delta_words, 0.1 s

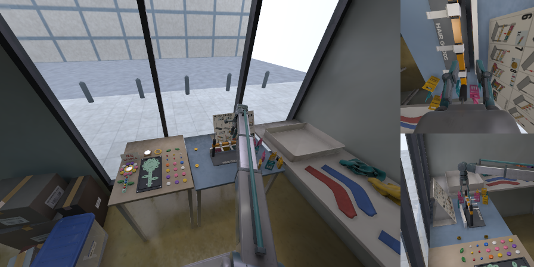R 269 659 873, -13 99 -3, -17 0 99, 36. Base. Camera 823, 0 60 80, 100 0 0

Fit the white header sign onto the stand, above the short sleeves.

R left 34 down 28 away 23 tipaway 1 ccw 3 tipright 7 B500500500
